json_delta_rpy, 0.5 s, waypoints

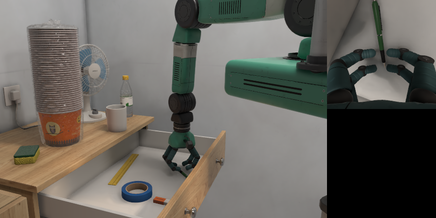R 506 59 14, 0 0 -100, 22 98 0, 19, tips 18 -18 130, 18 17 131, -18 17 130, -18 -18 130. Camera -362 634 496, 84 -49 -24, -50 -87 0

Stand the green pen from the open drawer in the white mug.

{"arm": {"position": {"x": -0.8, "y": 3.7, "z": -17.0}, "rotation": {"roll": 0.0, "pitch": 0.0, "yaw": 6.1}, "grip": 0.16, "thumb": {"thumb_x": 0.0, "thumb_y": -0.6, "thumb_z": 0.1}, "index": {"index_x": 0.0, "index_y": 0.7, "index_z": 0.4}, "middle": {"middle_x": 0.0, "middle_y": 0.7, "middle_z": 0.4}, "ring": {"ring_x": 0.0, "ring_y": -0.7, "ring_z": 0.2}}}
